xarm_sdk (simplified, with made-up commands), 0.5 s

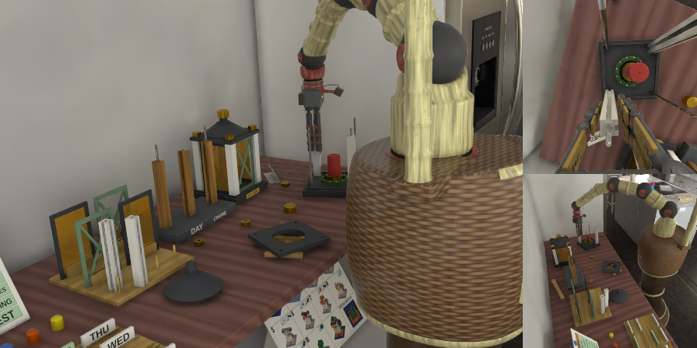R 641 -497 132, 0 0 -100, -42 91 0, 35. Base. Camera -476 1175 697, 60 -74 -31, -79 -61 -7
arm.set_servo_cartesian([640.6, -497.0, 132.4, -179.8, -0.1, -155.3])
arm.set_gripper_position(223)
base.move(0.0, 0.0, 0.0)

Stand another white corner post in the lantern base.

arm.set_servo_cartesian([640.8, -495.6, 219.3, -179.7, 0.0, -155.3])
base.move(0.1, 0.1, 0.0)
